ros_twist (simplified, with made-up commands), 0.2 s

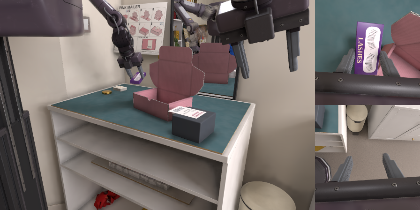R 497 -219 293, 48 30 -82, 80 -54 26, 60. L 275 491 142, 31 36 -88, 91 -39 15, 50. Base. Camera 275 -556 343, 9 94 -32, 100 -10 1

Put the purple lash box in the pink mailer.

right_twist: {linear: {x: 0.000, y: 0.000, z: 0.000}, angular: {x: 0.00, y: 0.00, z: 0.00}}
right_gripper: {position: 0.060}
left_twist: {linear: {x: 0.086, y: -0.249, z: -0.016}, angular: {x: 0.20, y: 0.26, z: -1.22}}
left_gripper: {position: 0.047}
cmd_vel: {linear: {x: 0.000, y: 0.000}, angular: {z: 0.00}}
